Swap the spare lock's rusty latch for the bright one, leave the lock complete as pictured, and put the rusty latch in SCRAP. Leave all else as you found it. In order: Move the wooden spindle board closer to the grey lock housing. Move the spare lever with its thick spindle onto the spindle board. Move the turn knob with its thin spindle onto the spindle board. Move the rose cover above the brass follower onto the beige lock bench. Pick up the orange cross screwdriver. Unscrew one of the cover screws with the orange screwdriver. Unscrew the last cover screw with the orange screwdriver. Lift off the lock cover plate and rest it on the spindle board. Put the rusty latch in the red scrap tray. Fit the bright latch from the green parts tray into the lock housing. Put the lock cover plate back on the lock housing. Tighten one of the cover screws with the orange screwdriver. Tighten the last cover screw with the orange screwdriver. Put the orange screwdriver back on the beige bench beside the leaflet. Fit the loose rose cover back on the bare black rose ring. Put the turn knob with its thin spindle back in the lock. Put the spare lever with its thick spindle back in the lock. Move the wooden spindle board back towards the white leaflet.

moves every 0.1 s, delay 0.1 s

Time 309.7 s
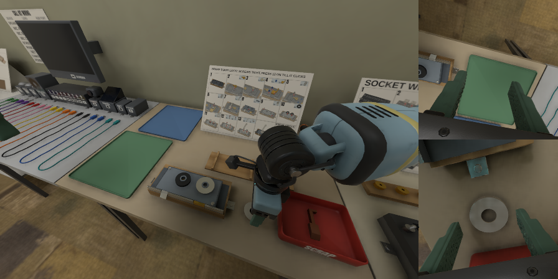C541 R530599293500600500529500596069e607529288 L421533291500600500404500527054e369514247

R500512500
R500507500
hold
R500501500
R500500500500500500479
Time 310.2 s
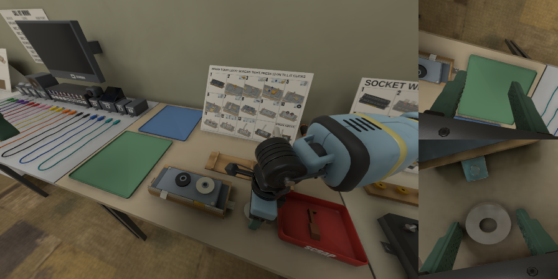C541 R530606293500600500529500596069e606532289 L421533291500600500404500527054e369514246

hold
hold
hold
hold
R501500500500500500494
hold
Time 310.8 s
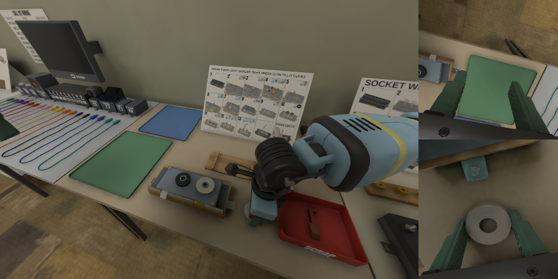C541 R530606293500600500529500596053e606532289 L421533291500600500404500527054e369514247

R500500500
hold
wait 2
R500495500
R500488500
R498479501
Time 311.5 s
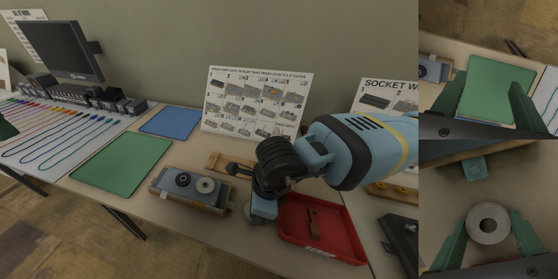C541 R531605293500600500529500596053e606532289 L421533291500600500404500527054e369514246

R494472502
R487466505
R478464508e479477505
R467470512
R457479515
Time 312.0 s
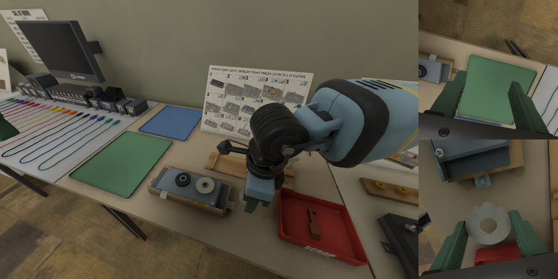C541 R523588296500600500529500596053e602523289 L421533291500600500404500527054e369514247

R453489517
R451495518
R451499518
R451502518e452500508
R453505518
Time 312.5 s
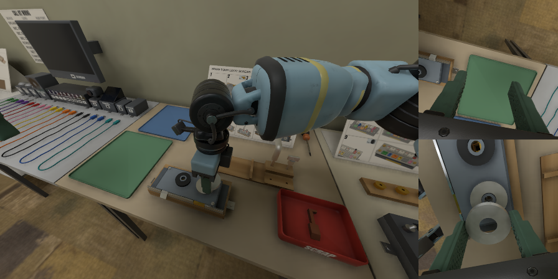C541 R497584305500600500529500596053e577521297 L421533291500600500404500527054e369514246

R456507517
R467508512
R480507508
R491505504
R497502502500500500500
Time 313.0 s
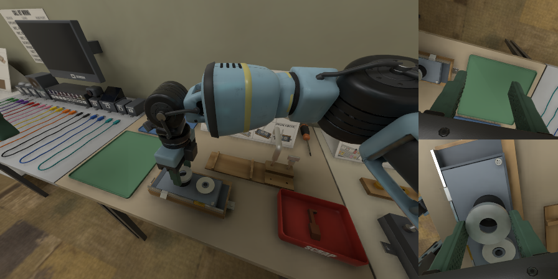C541 R479587311500600500529500596053e556524298 L421533291500600500404500527054e369514246

hold
R501500500
R501501500
R501504500
R500508501
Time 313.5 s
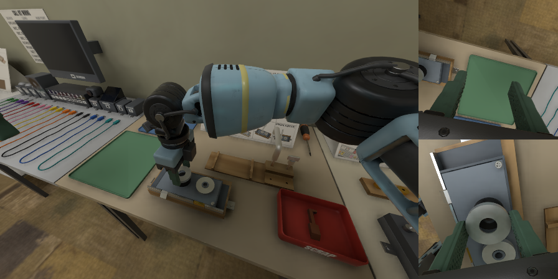C541 R479588311500600500529500596053e556524298 L421533291500600500404500527054e369514247

R500509501
R500508500
R500505500
R500503500
R500502500
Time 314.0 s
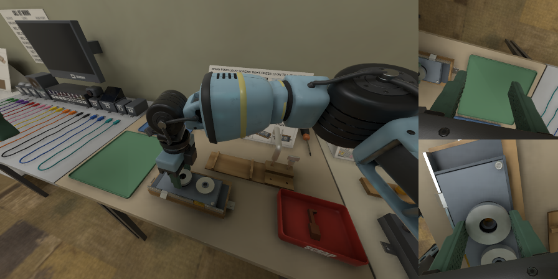C541 R479591312500600500529500596053e555526299 L421533291500600500404500527054e369514246

R500502500
R500502500
R500502500
R500503501
R500503501
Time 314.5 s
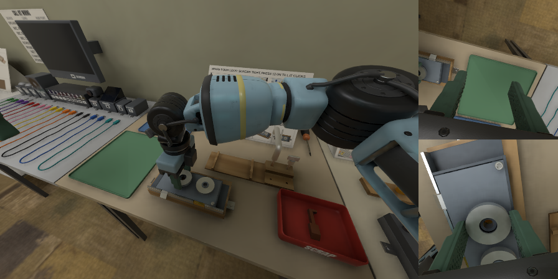C541 R479592312500600500529500596053e555527299 L421533291500600500404500527054e369514246

hold
R499501499
hold
R500500499
R501500499
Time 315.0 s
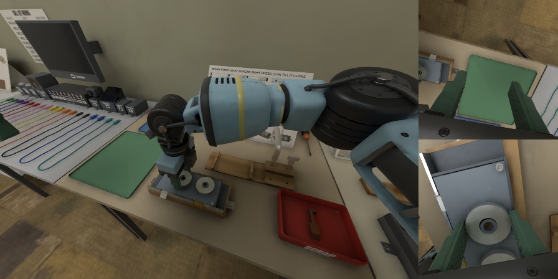C541 R479593312500600500529500596053e555527299 L421533291500600500404500527054e369514246

R502500500
R501501501
hold
R499501501
R499501500
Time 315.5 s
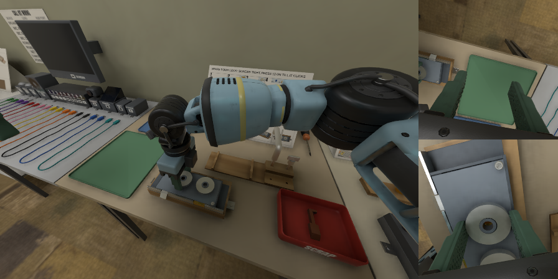C541 R479594312500600500529500596053e555528299 L421533291500600500404500527054e369514246

hold
R500502500
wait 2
R500500500
R500499500
hold
R500500500500500499515
hold
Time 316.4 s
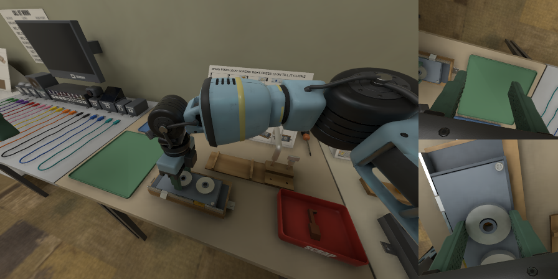C541 R479594312500600500529500596053e555528299 L421533291500600500404500527054e369514246

hold
hold
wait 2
R500492500
R501482500500500501467
R505474501
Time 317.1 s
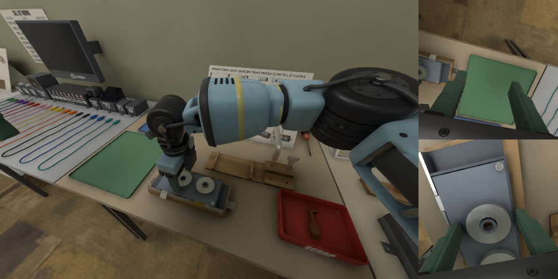C541 R479593312501600500529500596068e555527299 L421533291500600500404500527054e369514246

R509469502
R517462503
R525458504
R534462506e529479493
R542469507
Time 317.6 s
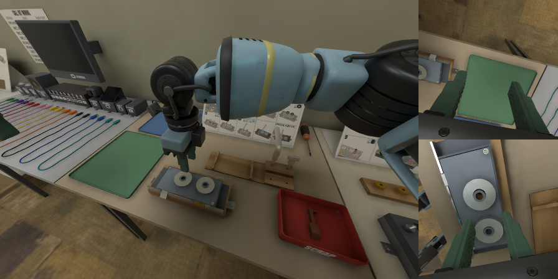C541 R486574313500600500529500596035e563518297 L421533291500600500404500527054e369514246

R548479508 L500500500
R550487509
R552493509
R553497509
R553500509e542505486
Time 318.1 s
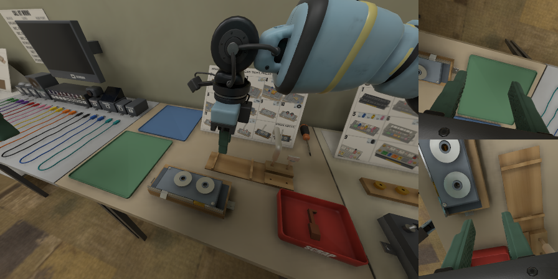C541 R512564318500600500529500596035e586515293 L421533291500600500404500527054e369514246

R553501509e539504484
R553502509e538507483
R553504510e536509482
R553509510
R551514509
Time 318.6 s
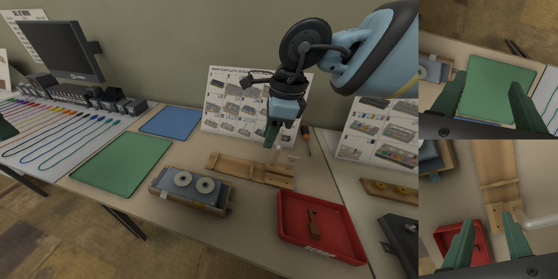C541 R541564323500600500529500596035e608519284 L421533291500600500404500527054e369514246

R547521508
R542524507
R530522505
R518516503
R508508502
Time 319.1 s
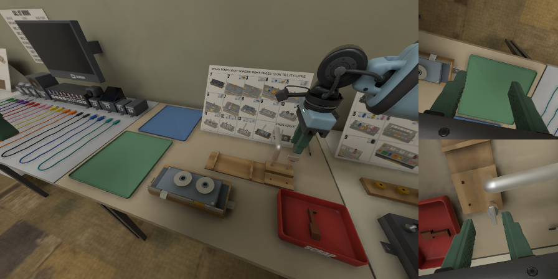C541 R564575327500600500529500596035e622527275 L421533291500600500404500527054e369514246

hold
R500500500
hold
R500501500
R500505500
R500511500e500500500
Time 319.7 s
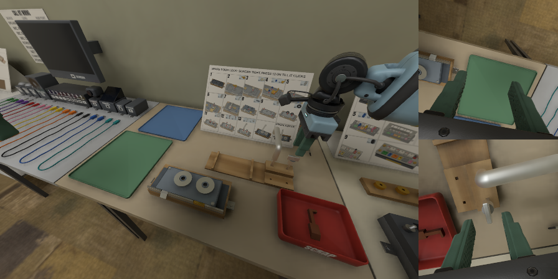C541 R566577328500600500529500596035e623529275 L421533291500600500404500527054e369514246

R500516499500501499500
R500518499
R500517500
R500513500
R500507500
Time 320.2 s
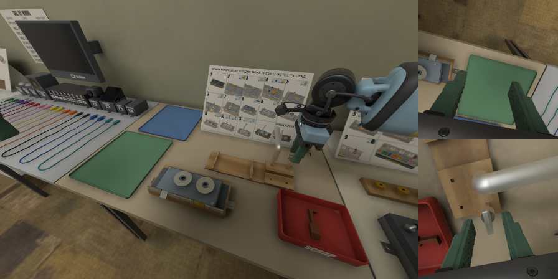C541 R566585328501600500530500595035e623531275 L421533291500600500404500528054e369514246

hold
hold
R500500500500500500465
hold
hold
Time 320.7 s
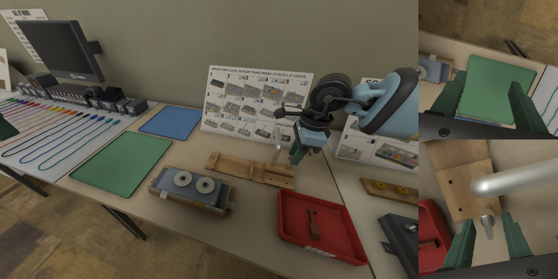C541 R566587328501600500530500595026e623532275 L421533291500600500404500527054e369514246

hold
hold
hold
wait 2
R500494500
R500487500
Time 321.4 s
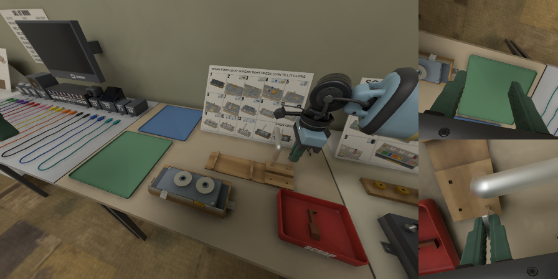C541 R566587327501600500530500595007e623532275 L421533291500600500404500527054e369514246

R499479499
R499473497
R497469492
R493469486
R481474481e496485499
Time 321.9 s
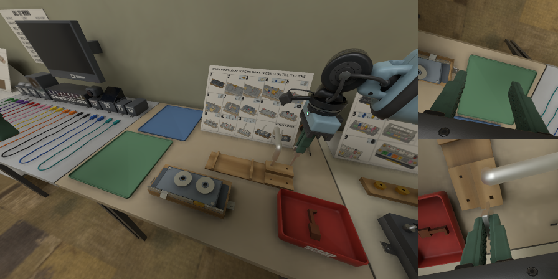C541 R565573325501600500530500595007e623528274 L421533291500600500404500527054e369514246

R468481480e489485506
R459488481e482487513
R453493483e476487517
R451497485500499501500e473488518
R450499485e469489519
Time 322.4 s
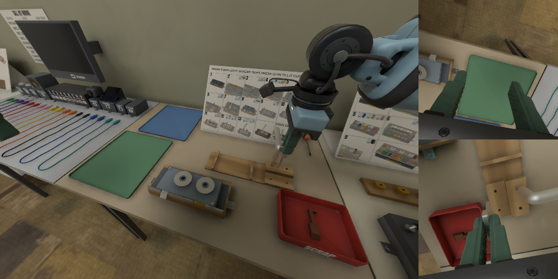C541 R546566315501600500530500595007e615520278 L421533291500600500404500527054e369514246

R450500485e466489519
R450500486
R450500486
R450500486
R450500487
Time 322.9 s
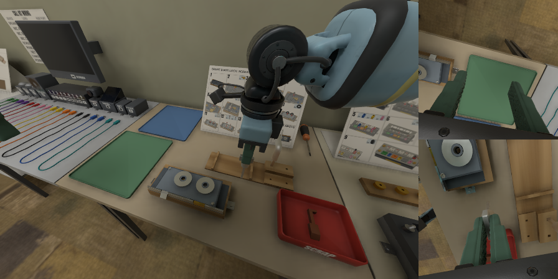C541 R518566307501600500529500596007e596515289 L421533291500600500404500527054e369514246

R452501489e456492510
R457504495e459496508
R465507502500499500500e465499506
R481508508e482505505
R495507511e494505503
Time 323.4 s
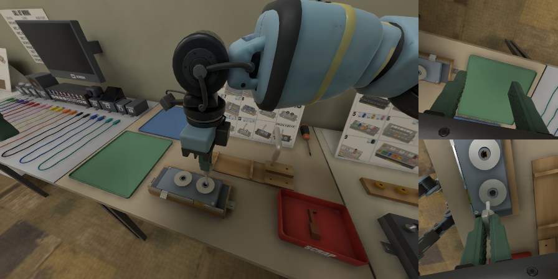C541 R496568304501600500528500596007e574512294 L421533291500600500404500527054e369514246

R501504508
hold
hold
R501500500
hold
hold
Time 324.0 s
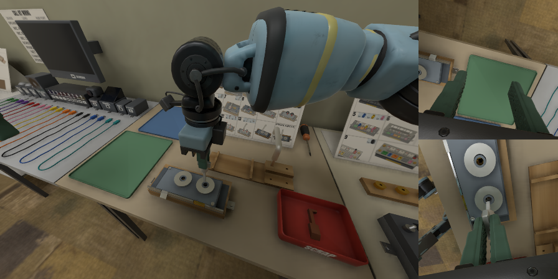C541 R496569306501600500528500596007e573514295 L421533291500600500404500527054e369514246

hold
R500505500500501500500
R501510500499501501500
R502512500499501501500
R501512500
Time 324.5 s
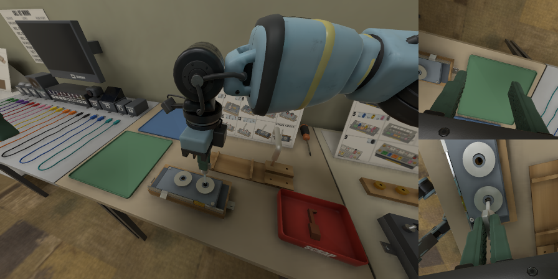C541 R496572307500600500529500596007e573515295 L421533291500600500404500527054e369514246

R500512500
R500511500
R500509500
R500508500
R500506500
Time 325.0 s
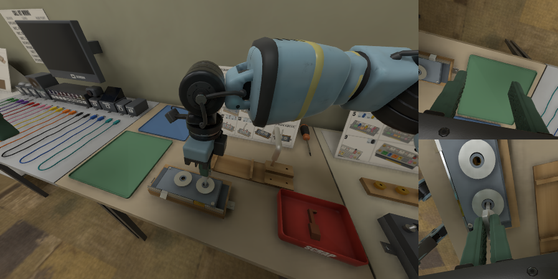C541 R496578307500600499530501596007e574518296 L421533291500600500404500527054e369514246

R500505500
hold
hold
hold
R501506500
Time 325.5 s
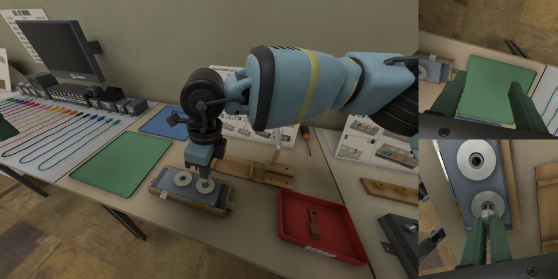C541 R496580306500600499530501596007e574519297 L421533291500600500404500527054e369514246

R501512500
R501516500
R501515500
R501511500
R501507500
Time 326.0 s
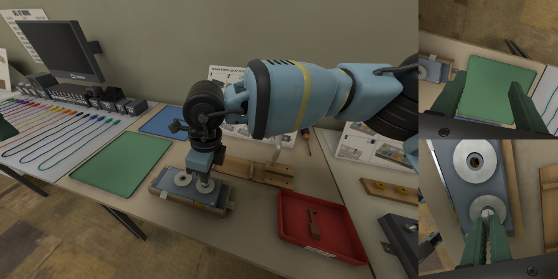C541 R496585307499600499529501596007e574522298 L421533291500600500404500527054e369514246

R501504500
hold
hold
R501504500500500499516
hold
hold
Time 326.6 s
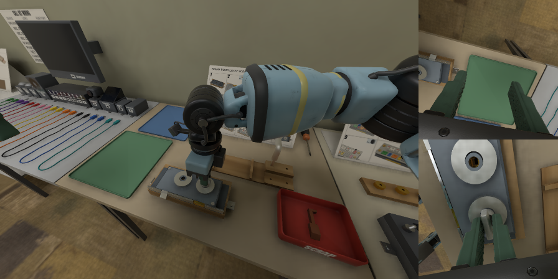C541 R496587307500600500529501596012e574523298 L421533291500600500404500527054e369514247

hold
hold
hold
R500492500
R501483501500500500522
R505475504500497500500
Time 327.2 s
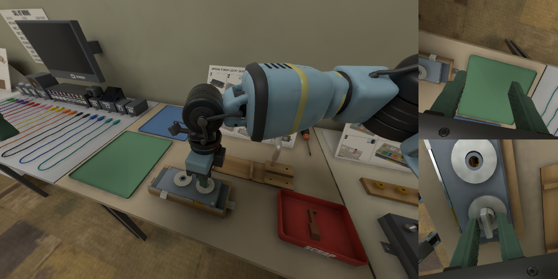C541 R496586306500600499529500596023e573522298 L421533291500600500404500527054e369514246

R511472508500493500500
R519477515500488501500e517491494
R525483520500483501500
R528487522500481501500
R527488521499481501500
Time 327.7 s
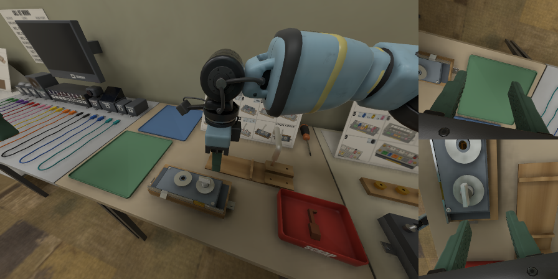C541 R506573314499600499509501600045e580518295 L421533291500600500404500527054e369514246

R527489520499482500500
R527490520500482501500
R527492518500481501500
R527493517500481500500
R525495515500482500500
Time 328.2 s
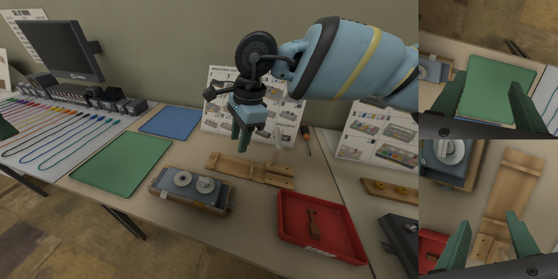C541 R519568324498600498477502597045e591521293 L421533291500600500404500527054e369514246

R524497514500481501500
R524499511500481501500
R524501509500481501500e515503494
R524502507500482501500
R523502506500482500500
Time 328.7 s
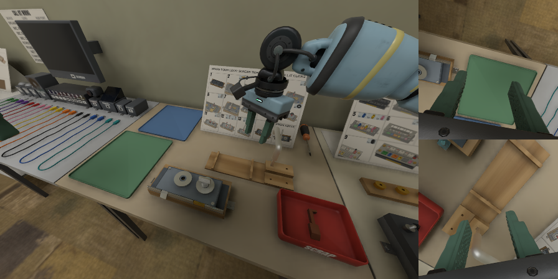C541 R533567331497600496442501581045e598524291 L421533291500600500404500527054e369514246

R522504504500481500500
R521505503500481501500
R522505502500481501500
R522505501500481501500
R521506500499481500500
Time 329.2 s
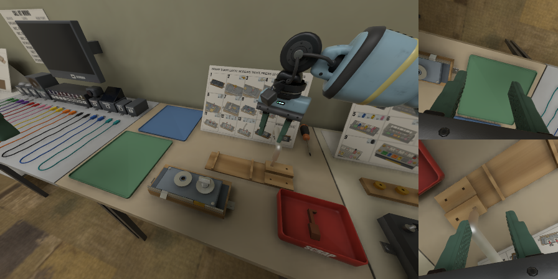C541 R546569333497600495417500556045e606527288 L421533291500600500404500527054e369514246

R520506500499482500500
R518505500500485501500
R514504500500488501500
R508502500500493500500
hold
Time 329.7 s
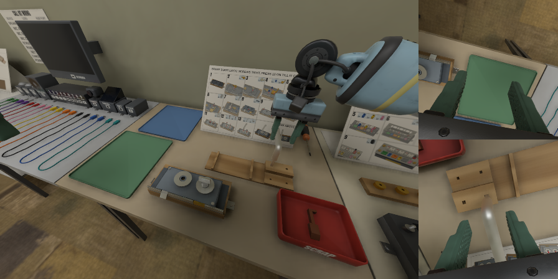C541 R554572333498600494405500532045e612531285 L421533291500600500404500527054e369514246

hold
hold
R500506499
R500512499e502503499
R500520499e503506499
R499525499e503507499
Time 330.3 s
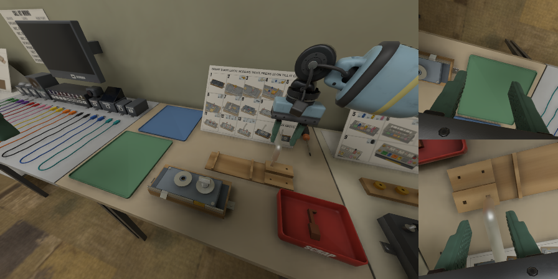C541 R555575333498600494405500530045e613532284 L421533291500600500404500527054e369514246

R500526498500499500500e503511500
R500523499e503510499
R500518499
R500513499
R500507500
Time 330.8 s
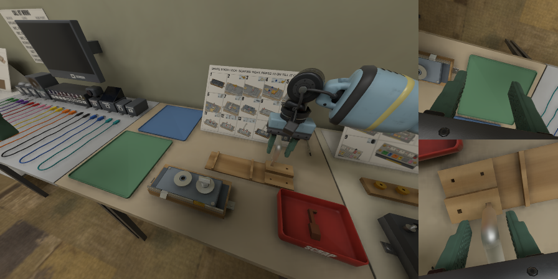C541 R555587332498600494404500529045e614536284 L421533291500600500404500527054e369514246

R500503500
hold
hold
R500499500500500500460
R500500500500500500460
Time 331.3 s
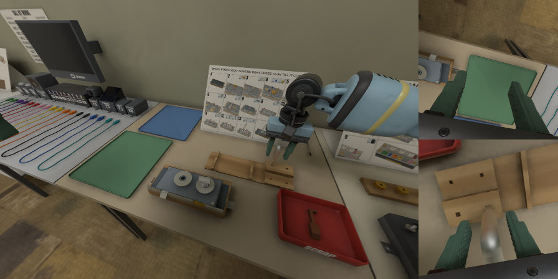C541 R555589332498600494404500529045e614537284 L421533291500600500404500527054e369514246

R500500500500500500460
R500500500500500500471
hold
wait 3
R500494500
R500487501
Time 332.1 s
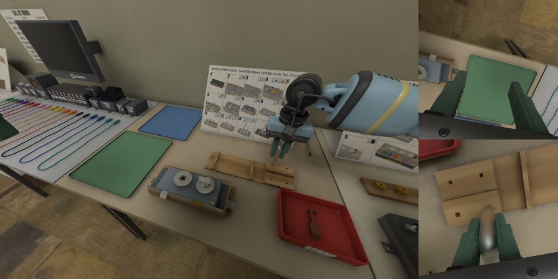C541 R555588332498600494404500529018e614537284 L421533291500600500404500527054e369514246

R498477502
R494472502
R481473503501500500500
R468476504
R458478503501500500500
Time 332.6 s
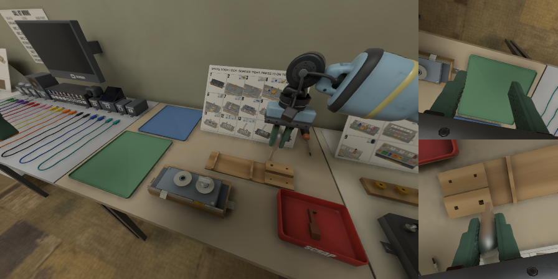C541 R549576333498600494404500529018e611532286 L421533291500600500404500527054e369514246

R453479503502500500500e464484517
R450483500e463485515
R449488495502500499500e463488513
R449494490e464491511
R450498486
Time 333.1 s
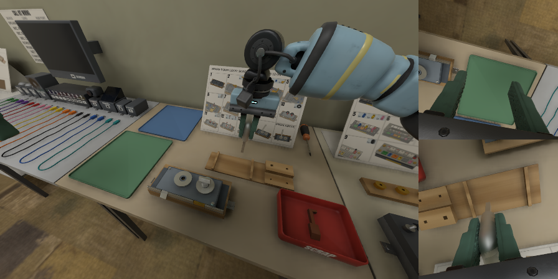C541 R523568332499600497404500529018e592526294 L421533291500600500404500527054e369514246

R451501483501500500500
R451502480502500500500
R453504478
R453504476
R455504476501501500500
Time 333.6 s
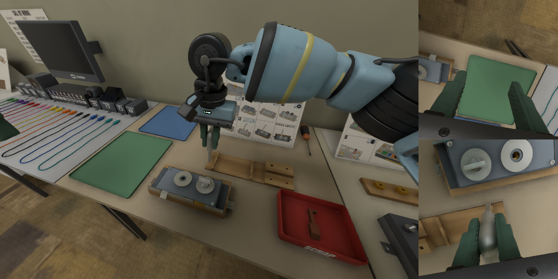C541 R497569321500600499404500529018e573524298 L421533291500600500404500527054e369514246

R458504477
R468503482501500500500e474496498
R480502489
R491501495
hold
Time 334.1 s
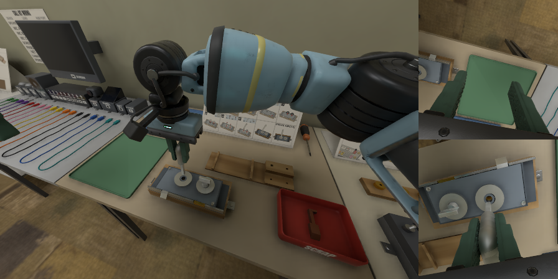C541 R480571312500600500405500530018e557523298 L421533291500600500404500527054e369514247

hold
hold
R500504500
R500509501500499500500
R500512501
R500512501
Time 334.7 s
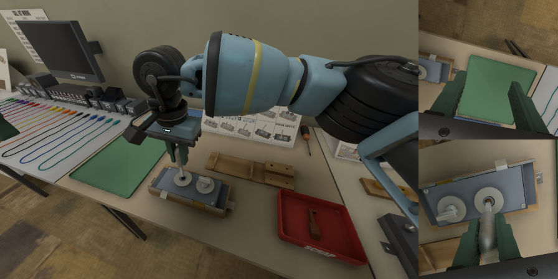C541 R479573312500600500404500530018e556524298 L421533291500600500404500527054e369514246

R500512500
R500510500
R500509500
R500508500
R500506500
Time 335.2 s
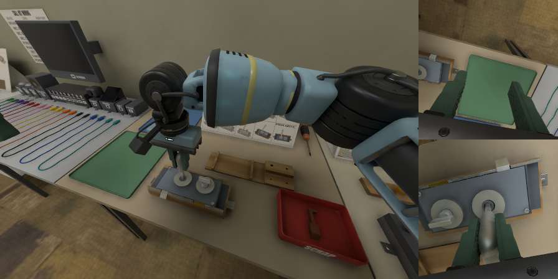C541 R479579312500600499404500529018e556527299 L421533291500600500404500527054e369514246

R500504500
hold
hold
hold
R500505500
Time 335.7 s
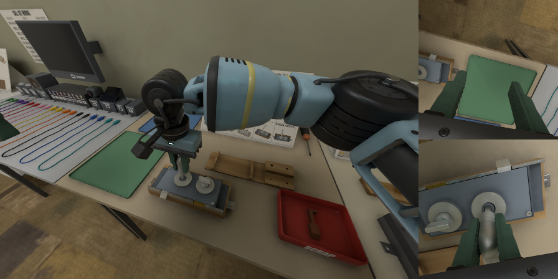C541 R479582312500600499404500529018e557528299 L421533291500600500404500527054e369514246

R500512500
R500515500
R500514501
R500511501
R501507501
